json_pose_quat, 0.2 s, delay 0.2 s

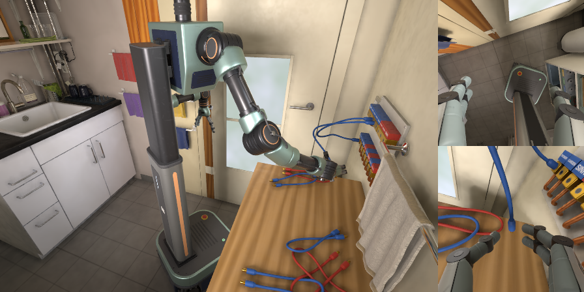R 504 -504 885, 81 21 -55, 51 -73 46, 36, tips 0 -27 145, 12 26 147, -12 26 146. L 272 254 893, 0 0 -100, 25 -97 0, 126, tips 0 75 145, 12 -74 147, -12 -74 147. Base. Camera -400 -880 1523, 49 71 -51, 82 -58 -2
{"right": {"position": [0.504, -0.504, 0.885], "rotation": [0.076, 0.805, 0.358, 0.467], "gripper": 0.036, "thumb": [0.000, -0.027, 0.145], "index": [0.012, 0.026, 0.147], "middle": [-0.012, 0.026, 0.146]}, "left": {"position": [0.272, 0.254, 0.893], "rotation": [0.001, -0.992, -0.126, -0.001], "gripper": 0.126, "thumb": [0.000, 0.075, 0.145], "index": [0.012, -0.074, 0.147], "middle": [-0.012, -0.074, 0.147]}, "base": [0.000, 0.000, 0.000]}

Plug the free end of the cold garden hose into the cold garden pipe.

{"right": {"position": [0.517, -0.501, 0.877], "rotation": [0.064, 0.794, 0.356, 0.489], "index": [0.012, 0.027, 0.147], "middle": [-0.012, 0.026, 0.147]}, "left": {"position": [0.273, 0.255, 0.893], "rotation": [0.000, -0.992, -0.125, -0.001]}}
